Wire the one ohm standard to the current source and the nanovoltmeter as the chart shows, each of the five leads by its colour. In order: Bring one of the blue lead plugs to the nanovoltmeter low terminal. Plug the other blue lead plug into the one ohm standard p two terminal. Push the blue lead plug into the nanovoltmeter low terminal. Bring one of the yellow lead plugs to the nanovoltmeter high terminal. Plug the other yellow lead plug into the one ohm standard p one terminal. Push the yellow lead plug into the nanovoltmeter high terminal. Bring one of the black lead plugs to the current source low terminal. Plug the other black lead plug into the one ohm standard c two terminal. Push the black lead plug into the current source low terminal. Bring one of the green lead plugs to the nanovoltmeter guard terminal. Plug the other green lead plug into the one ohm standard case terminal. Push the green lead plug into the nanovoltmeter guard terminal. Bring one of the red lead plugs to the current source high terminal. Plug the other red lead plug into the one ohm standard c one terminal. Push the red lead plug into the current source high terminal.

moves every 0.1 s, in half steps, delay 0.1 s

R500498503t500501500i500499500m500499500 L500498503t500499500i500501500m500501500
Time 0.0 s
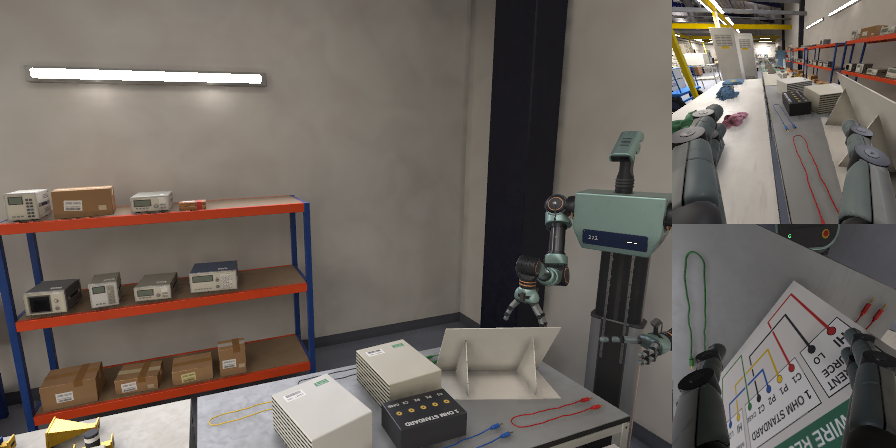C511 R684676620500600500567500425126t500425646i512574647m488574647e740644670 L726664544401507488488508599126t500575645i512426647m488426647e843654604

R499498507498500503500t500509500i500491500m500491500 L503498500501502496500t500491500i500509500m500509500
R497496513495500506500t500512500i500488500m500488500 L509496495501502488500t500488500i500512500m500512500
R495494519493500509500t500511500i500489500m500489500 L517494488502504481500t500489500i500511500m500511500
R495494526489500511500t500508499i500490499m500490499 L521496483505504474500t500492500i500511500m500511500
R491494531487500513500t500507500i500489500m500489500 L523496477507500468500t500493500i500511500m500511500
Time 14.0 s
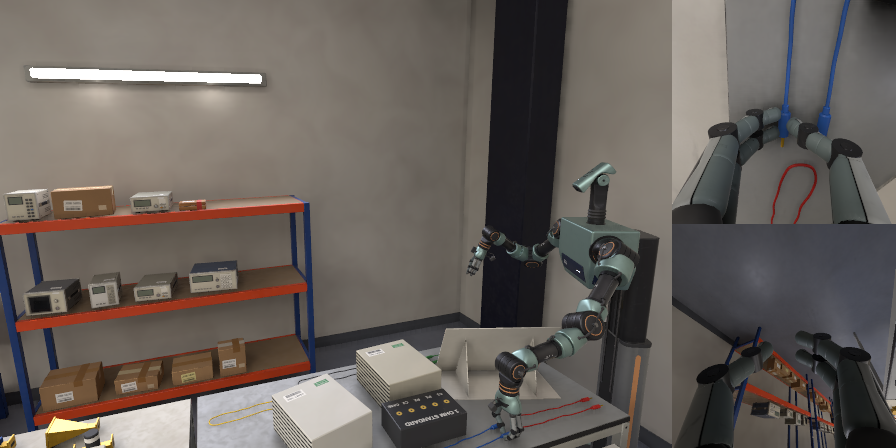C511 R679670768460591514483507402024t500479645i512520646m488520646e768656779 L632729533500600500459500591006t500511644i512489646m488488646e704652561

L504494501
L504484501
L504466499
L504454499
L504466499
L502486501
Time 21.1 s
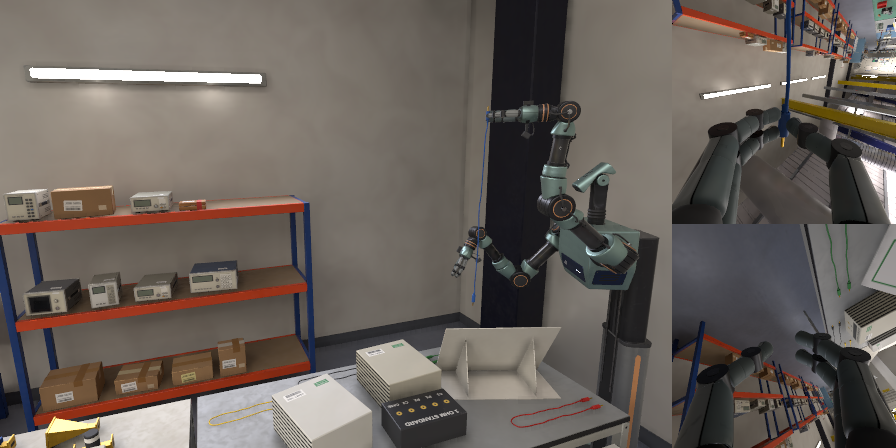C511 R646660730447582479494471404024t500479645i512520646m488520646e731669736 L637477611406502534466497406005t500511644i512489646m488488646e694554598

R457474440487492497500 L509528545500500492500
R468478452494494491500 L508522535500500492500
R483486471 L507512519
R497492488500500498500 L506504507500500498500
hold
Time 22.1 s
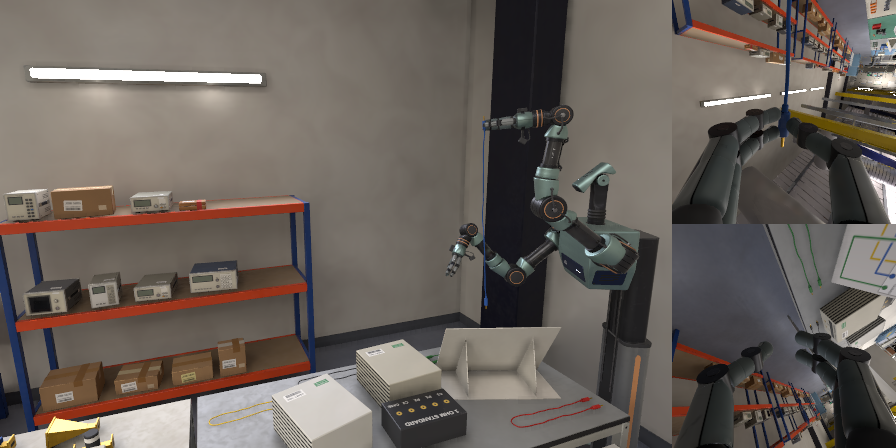C511 R635654716452582469498463407024t500479645i512520646m488520646e720662724 L638484621406509534466500406005t500511644i512489646m488488646e692557605

hold
hold
R502498500
R502498500 B500498502
B500492506
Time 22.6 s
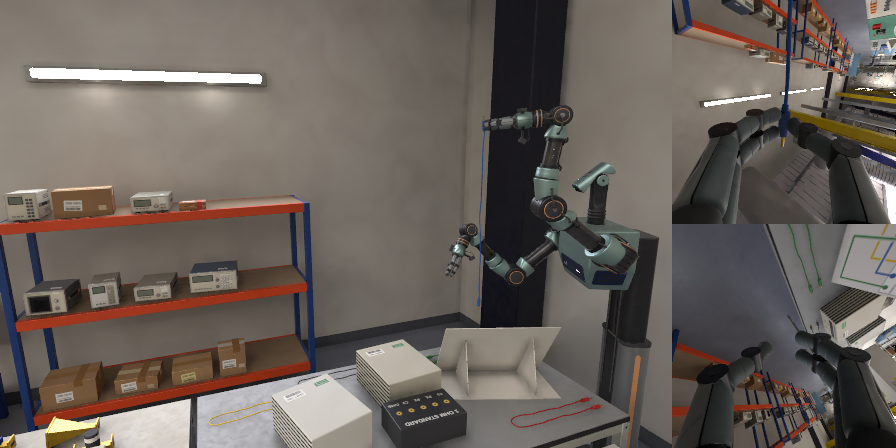C511 R635654716452582469498463407024t500479645i512520646m488520646e719662724 L638484621406509534466500406005t500511644i512489646m488489646e692557605

B500484511
B501477517
B501470521
B502463527
B502457532
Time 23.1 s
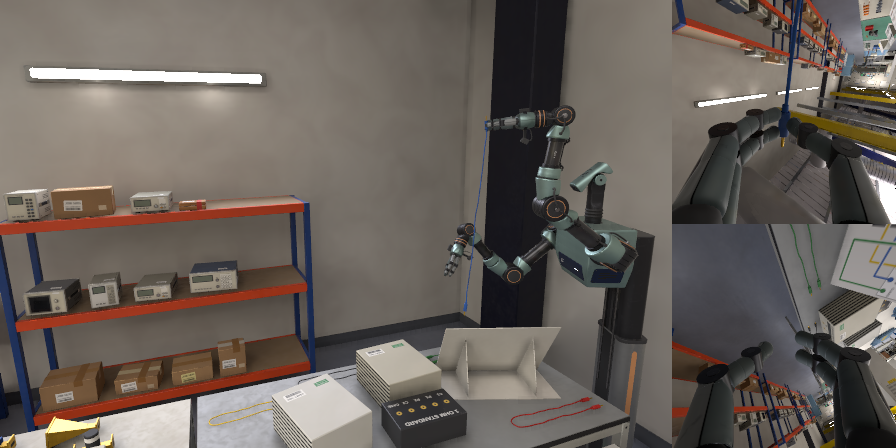C511 R633654717454582467502463407024t500479645i512520646m488520646e717662730 L641484622405509529471500404005t500511644i512489646m488489646e695557610

B502451536
B502445540
B503441543
B504438546
B504433549
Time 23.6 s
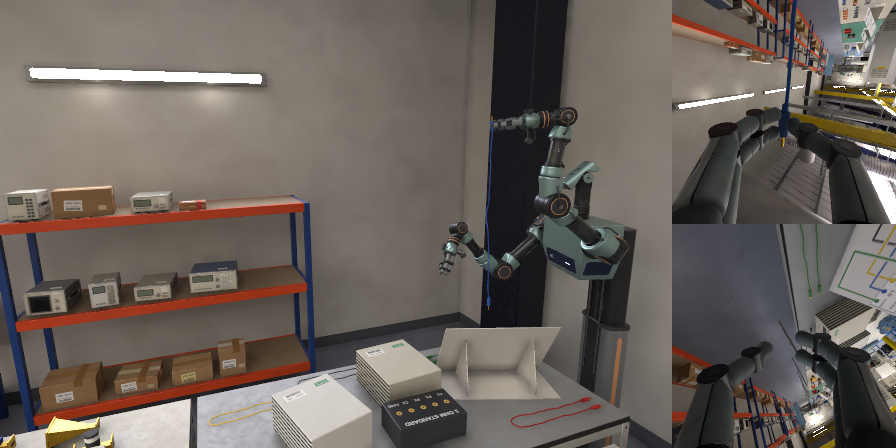C511 R629654723459582460515463408024t500479645i512520646m488520646e710662747 L649484630402509516484500401005t500511644i512489646m488489646e705557625

B505430551
B505428553
B505429553
B505428553
B505428553
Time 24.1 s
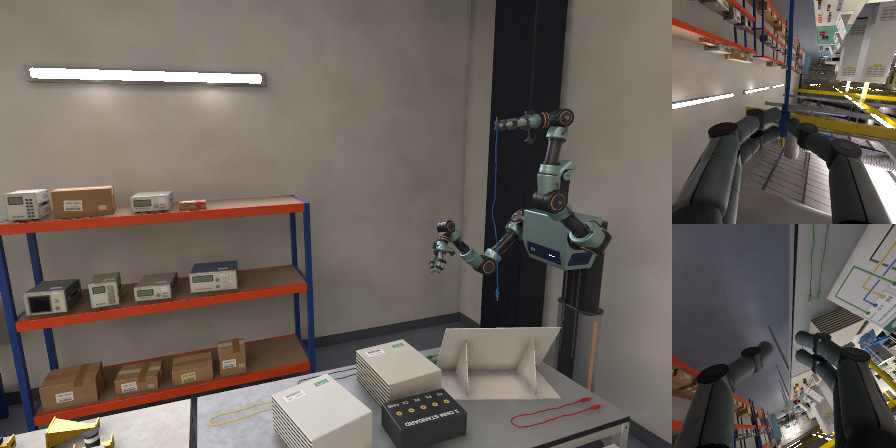C511 R621654730467582453532463413024t500479645i512520646m488520646e696662769 L658484643400509497503500400005t500511644i512489646m488489646e714557648

B504430552
B504431551
B504433549
B504436547
B503441543
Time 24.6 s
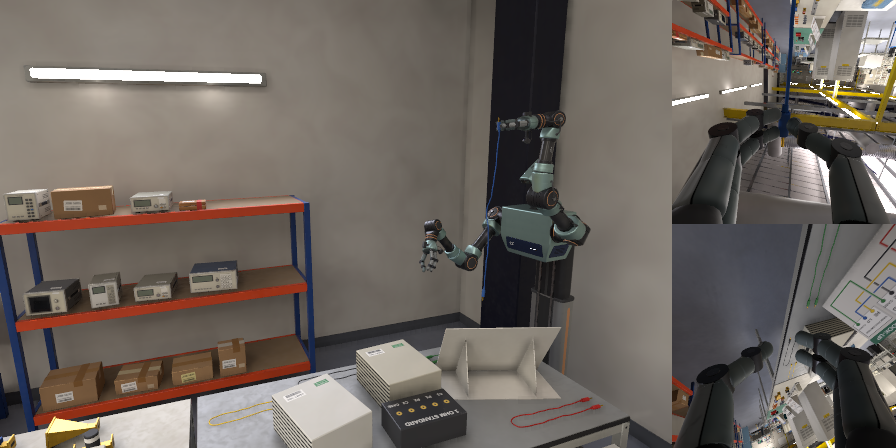C511 R612654735477582448549463421024t500479645i512520646m488520646e678662788 L666484657403509478523500403005t500511644i512489646m488489646e719557672

B503445541
B503451536
B502456533
B501462528
B501469523
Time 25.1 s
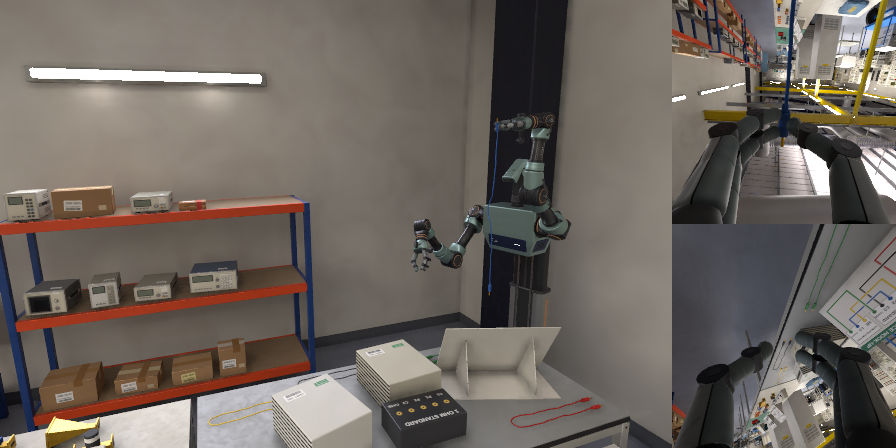C511 R604654738485582445560463429024t500479645i512520646m488520646e662662800 L668484669407509464537500407005t500511644i512489646m488489646e720557691

B501476517
B501483513
B500491507
B501496503
B504496504
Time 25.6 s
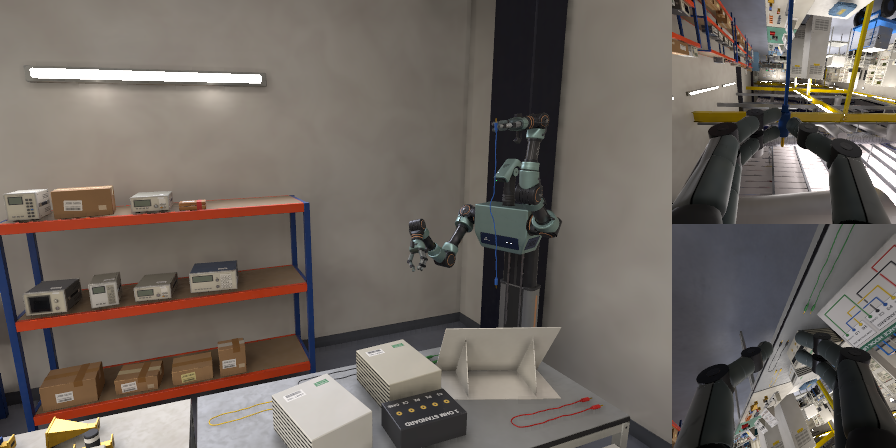C511 R600654739488582444564463433024t500479645i512520646m488520646e655662804 L669484674410509458542500409005t500511644i512489646m488489646e719557699

B510493510
B516487516
B521482520
B527478526
B533474532
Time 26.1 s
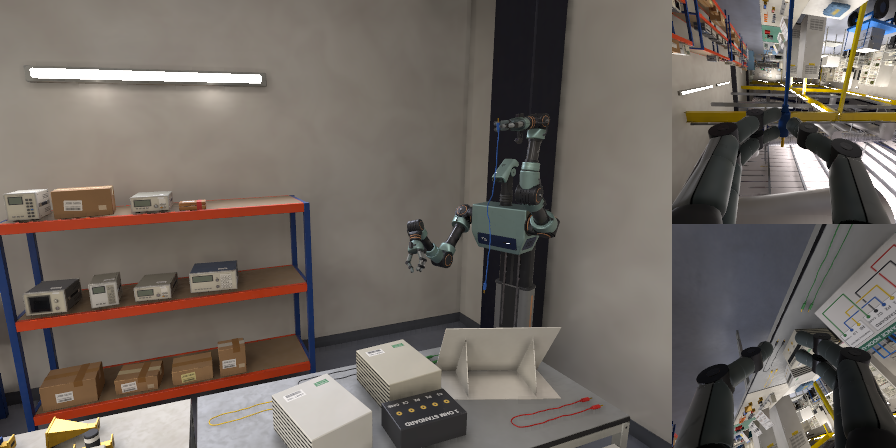C511 R597654732490582444567463435024t500479645i512520646m488520646e647661800 L669484669412509454546501411005t500511644i512489646m488489646e716557699

B537470536
B541467540
B546464544
B549462546
B552460550
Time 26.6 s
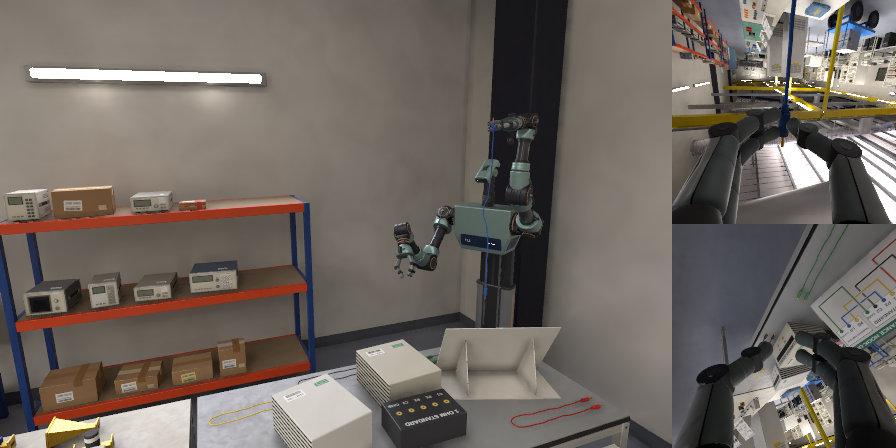C511 R581654712498582443575463445024t500479645i512520646m488520646e621661787 L660484661419509442558500419005t500511644i512489646m488489646e704557696

B554458552
Li500521489 B557457554
B557457554
B558456556
B557456555
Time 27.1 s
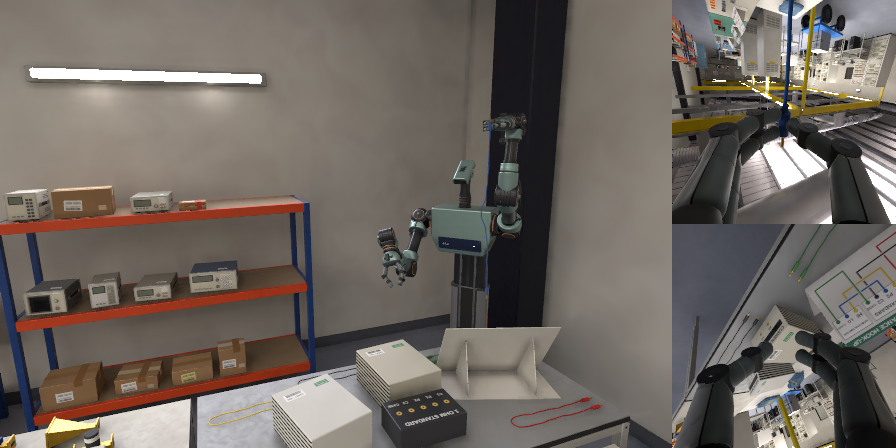C511 R564654681510582443584463461024t500479645i512520646m488520646e589661762 L651484646432509428573500431005t500511644i512489646m488489646e688557689

B556457554
B554458552
B553459551
B549462547
B545465544
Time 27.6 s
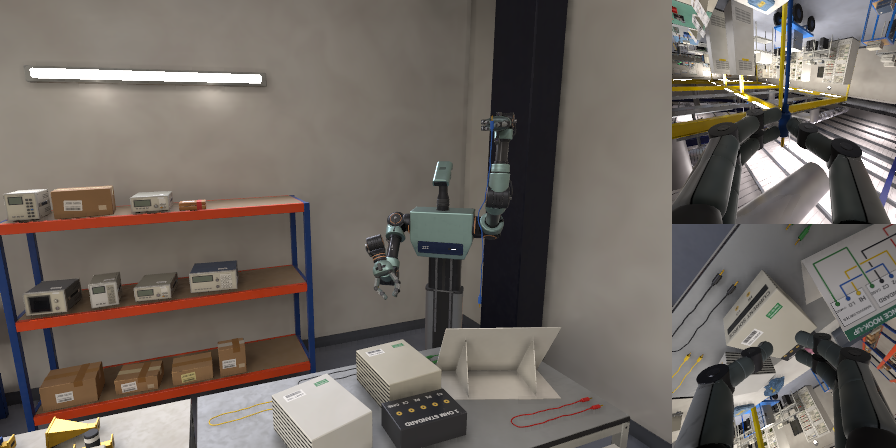C511 R553654646521582447590463479024t500479645i512520646m488520646e562662730 L646484629448509415585500448005t500511644i512489646m488489646e674557678

B542467541
B539470537
B533474532
B528477527
B522481522
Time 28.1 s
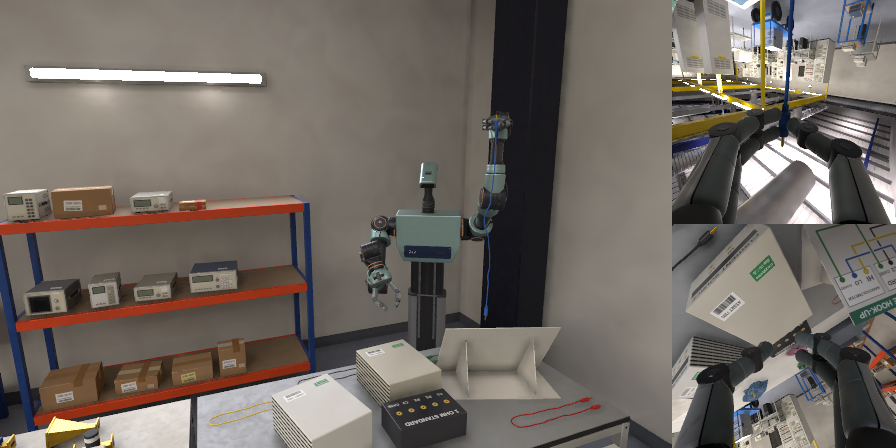C511 R550654619529582450593463492024t500479645i512520646m488520646e547662704 L645484616461509408592500461005t500511644i512489646m488489646e665557669

B516486517
B511491511
B505496505
hold
hold
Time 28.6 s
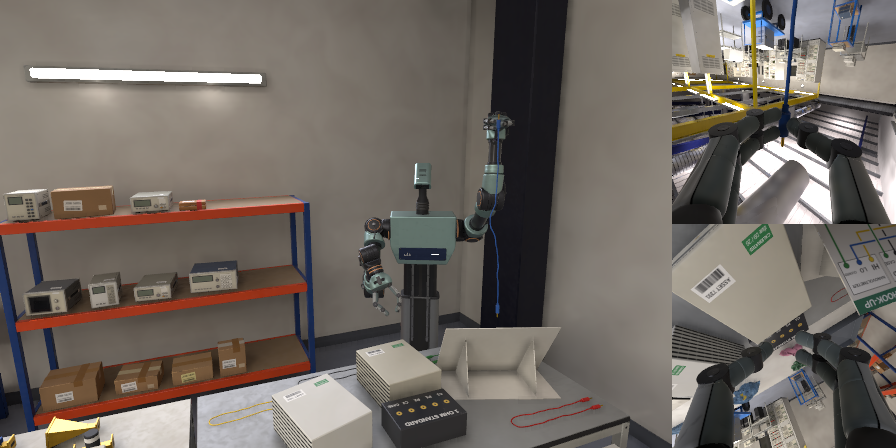C511 R550654609531582452593463497024t500479645i512520646m488520646e542662694 L644484611466509406594500466005t500511644i512489646m488489646e662557665

hold
hold
hold
hold
hold
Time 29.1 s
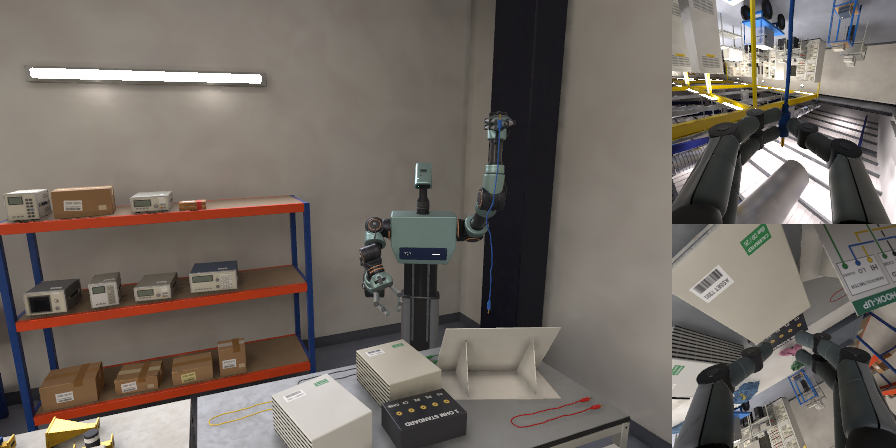C511 R551654609531582452593463498024t500479645i512520646m488520646e542662694 L645484612466509406594500466005t500511644i512489646m488489646e662557666

hold
L502496508
hold
hold
hold
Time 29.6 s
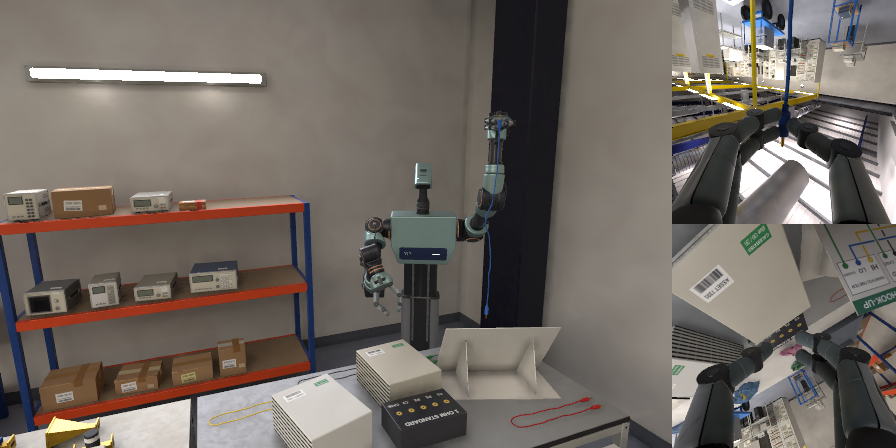C511 R551654609531582452593463498024t500479645i512520646m488520646e542662694 L645484612466509406594500466005t500511644i512489646m488489646e662557666

L488494501499504502500
R500498502498500499500 L473488500497508505500
R501500504495500497500 L459482500495512505500
R499500504495500497500 L448478498494514508500
R499498502495500497500 L443478495492516508500
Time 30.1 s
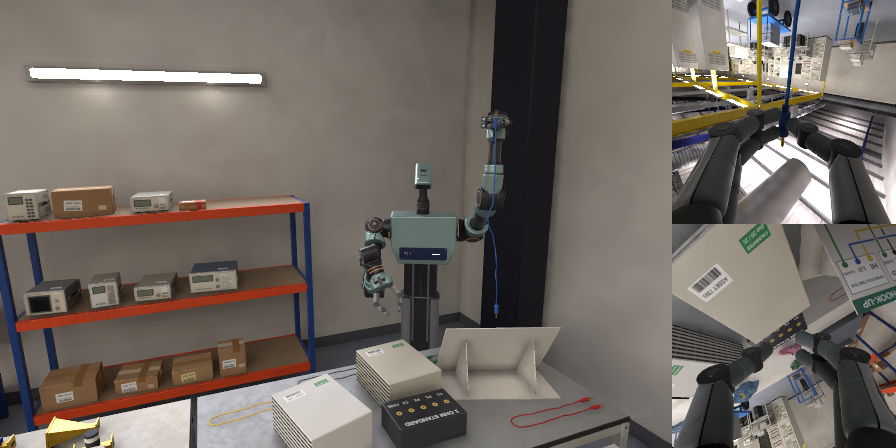C511 R551655609532581451593462498024t500479645i512520646m488520646e542662694 L640482611461506408592502461005t500511644i512489646m488489646e660557666

R499500502495500497500 L443480495490516511500
R499502504 L445486493490516511500
R499502504500500502500 L442492491490516511500
R499502504 L433498487490518511500
R499502506502500501500 L420502484486520512500
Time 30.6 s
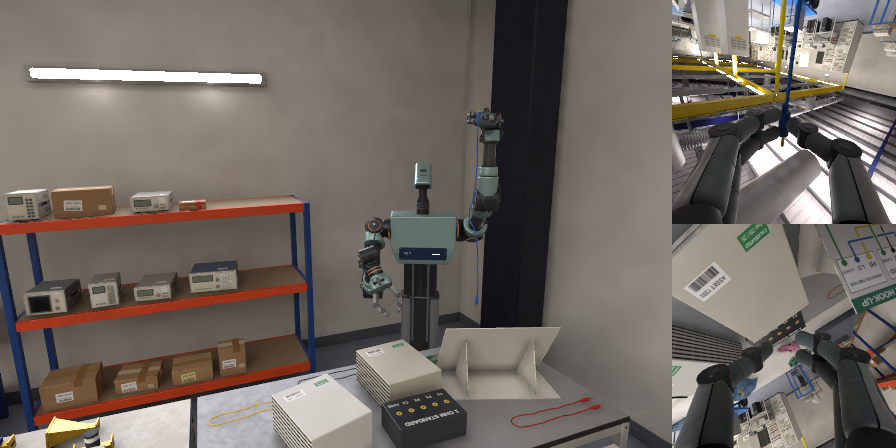C511 R550655609533579449592461499024t500479645i512520646m488520646e541664696 L624477608448495415585506448005t500511644i512489646m488489646e656559665

R498504509 L412510478484520510500
R498504509500498500500 L409516475483522506500
R498506509 L408524475483524504500
R500504508 L413530480485524506500
R500506508502500501500 L414536486488524509500
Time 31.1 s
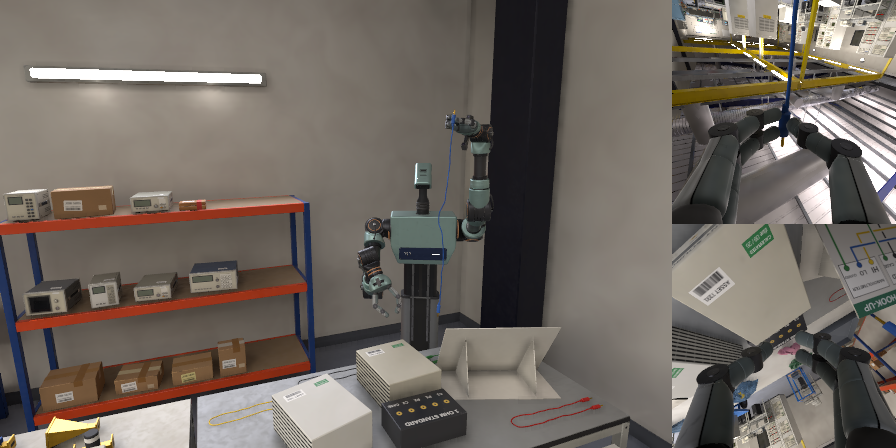C511 R550657611533580450592462499024t500479645i512520646m488520646e541665697 L600481602433480428572504431005t500511644i512489646m488489646e647569661

R502506508 L413542490490528511500
R501506506502500501500 L414552494492530510500
R501508504502500501500 L420560493494526510500
R501508504 L436568491493520506500
R501508504 L454568489490512502500
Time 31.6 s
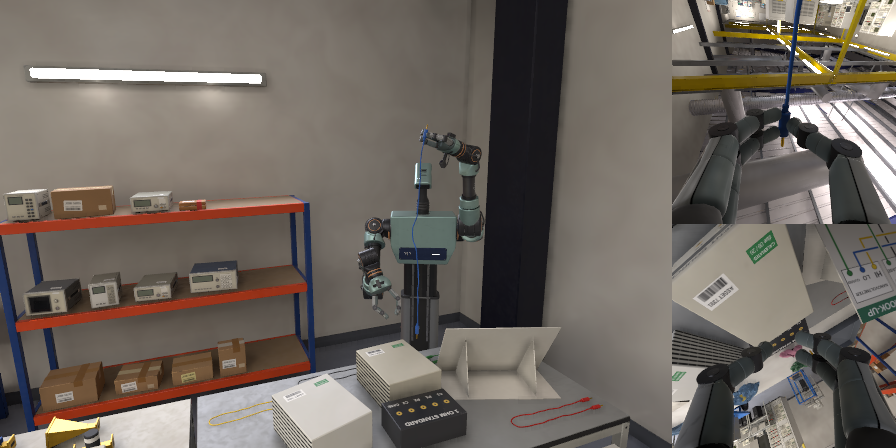C511 R550659612532581451593463499024t500479645i512520646m488520646e541665698 L577494598420469449553503415005t500512644i512489646m488489646e637584658

R501506504 L464562488492508500500
R503506503 L469554491491506498500
R503506503 L470548497495510497500
R501508504502500500500 L469548501500512498500
R500508502 L470550505502514500500
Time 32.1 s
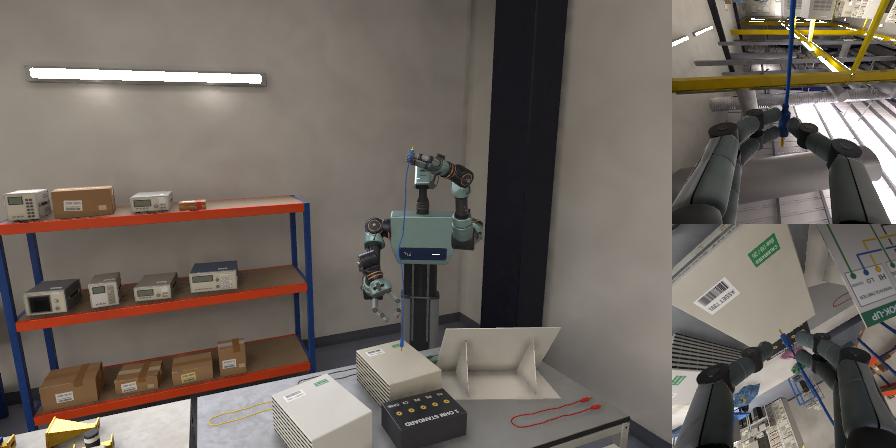C511 R550662612532581452593463499024t500479645i512520646m488520646e542667699 L565510595416466459545497411005t500512644i512489646m488489646e632597658

R500508502 L474548511504516501500
R502508501 L482540511504512501500
R503504503 L492532510502508501500
R503500503 L500518508
hold
